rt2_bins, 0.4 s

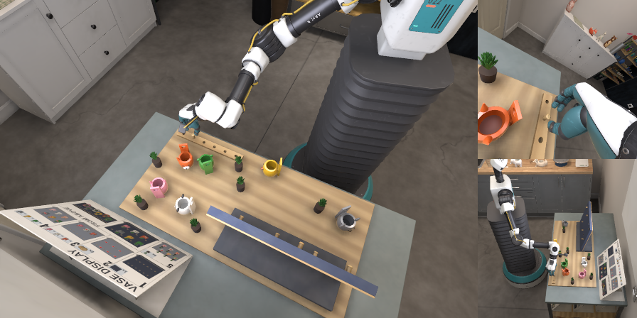R 286 -670 77, 0 0 -100, -51 -86 0, 26, tips 15 26 125, 23 67 125, 7 67 125, -10 40 66, -21 39 60. Base. Camera 856 -375 914, -49 -10 -86, -19 98 -1

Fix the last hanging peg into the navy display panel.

0 130 129 110 128 128 128 219 128 134 128 128 125 128 128 124 128 128 128 128 128 128 128 128 128 128
